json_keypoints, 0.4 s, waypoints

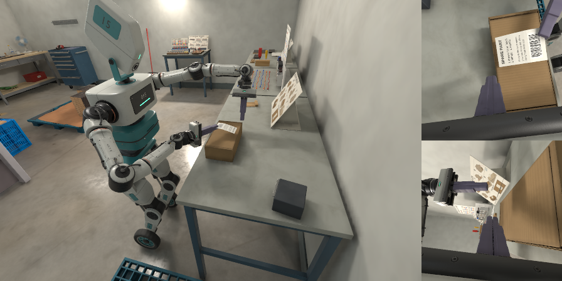R 501 72 151, 55 83 -12, -7 -10 -99, 0. L 641 161 169, -2 -34 -94, -100 6 0, 0. Base. Camera 734 -828 699, -23 79 -57, 97 24 -6
{"right": {"points": [434.9, -27.0, 165.8, 501.4, 73.3, 161.1, 500.1, 71.2, 141.2]}, "left": {"points": [643.7, 202.3, 281.7, 630.9, 162.0, 168.9, 650.8, 160.7, 168.9]}, "base": [0.0, 0.0, 0.000]}

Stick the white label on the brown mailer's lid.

{"right": {"points": [425.7, -25.8, 128.3, 492.3, 74.4, 123.8, 491.0, 72.4, 103.9]}, "left": {"points": [611.0, 151.8, 255.7, 598.3, 111.4, 143.0, 618.2, 110.1, 143.0]}}
